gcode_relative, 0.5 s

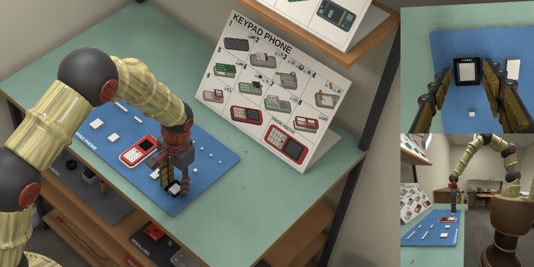R 583 72 37, 0 1 -100, -3 100 1, 49. Camera -156 -689 1502, 48 44 -76, 70 -71 3

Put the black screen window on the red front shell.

G91 G1 X-0.7 Y-0.2 Z-0.4 A0.0 B0.0 C0.0 S37.9
